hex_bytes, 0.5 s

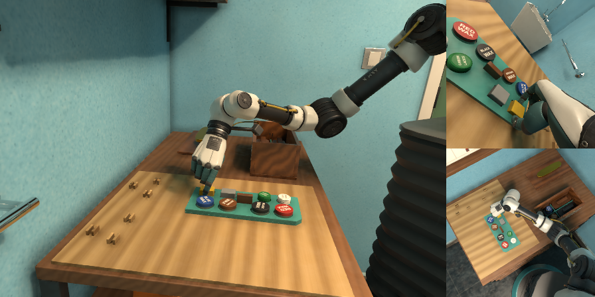R -25 360 727, -20 98 2, -13 -1 -99, 17, tips 15 25 124, 15 69 125, 7 45 63, -10 43 56, -22 42 51. Base. Camera 395, 2 32 95, 100 -5 0

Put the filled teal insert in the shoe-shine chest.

7B8805692800800800CF280D7F47FF80080D8008007F284D8027EB8497FA7E4842800800800
